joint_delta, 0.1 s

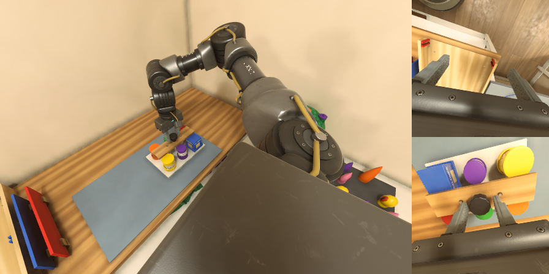R joints 102 48 -117 104 -71 4 148, 501 -370 932, 0 0 -100, 7 100 0, 47. L joints -8 123 5 132 -64 20 140, 334 475 1081, 0 0 -100, 0 100 0, 110. Torso joints 763. Base. Head -54 48. Camera 97 -64 1457, 39 -55 -74, -81 -58 0

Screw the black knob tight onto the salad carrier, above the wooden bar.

R505498489499507503291500 L499500500500500500501500 B500500500
